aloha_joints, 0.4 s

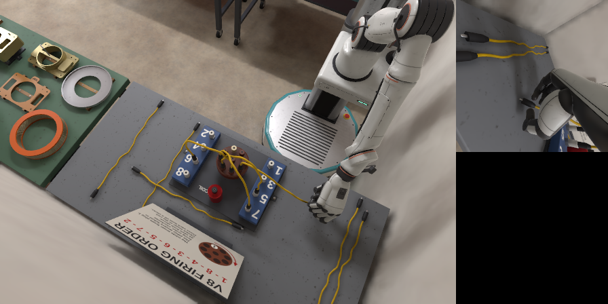R joints -18 33 118 62 -24 -67, 657 107 20, 15 -39 -91, 93 37 0, 13, tips 24 43 155, 25 91 157, 9 62 106, -14 57 94, -30 55 84. Torso joints 564. Base. Camera 1005 -84 1129, -32 -18 -93, -48 88 -1
[-0.306, 0.584, 2.052, 1.078, -0.412, -1.167, 0.09, 0.024, 0.043, 0.155, 0.025, 0.091, 0.157, 0.009, 0.062, 0.106, -0.014, 0.057, 0.094, -0.030, 0.055, 0.084, 0.564, 0.000, 0.000, 0.000]

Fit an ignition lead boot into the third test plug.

[-0.305, 0.602, 2.053, 1.041, -0.428, -1.121, 0.09, 0.024, 0.042, 0.155, 0.025, 0.091, 0.156, 0.009, 0.062, 0.105, -0.014, 0.057, 0.094, -0.030, 0.056, 0.084, 0.564, 0.000, 0.000, 0.000]
